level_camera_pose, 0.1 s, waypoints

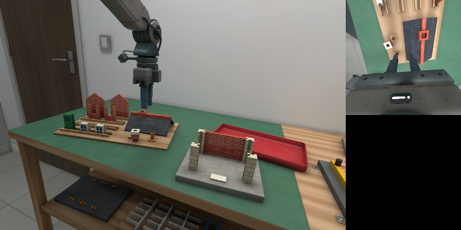R -80 179 617, 0 100 0, 24 0 97, 30. Camera 305, 2 33 94, 100 -5 0
R480545404500600500524500597030

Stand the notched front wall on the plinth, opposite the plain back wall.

R458545417500600500523500597030
